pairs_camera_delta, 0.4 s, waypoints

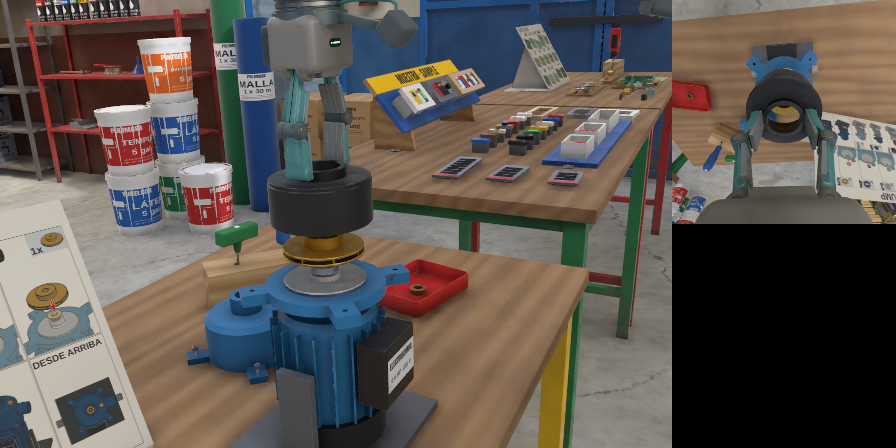R -17 -64 620, 5 95 31, -54 29 -79, 53. Base. Camera 451, -5 -95 -31

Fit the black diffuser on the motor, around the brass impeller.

position x=+1 y=+22 z=+7 rotation rx=-0.1 ry=+0.0 rz=+0.0 grip=-10 | base forward=+0 left=+0 turn_left=+0.0
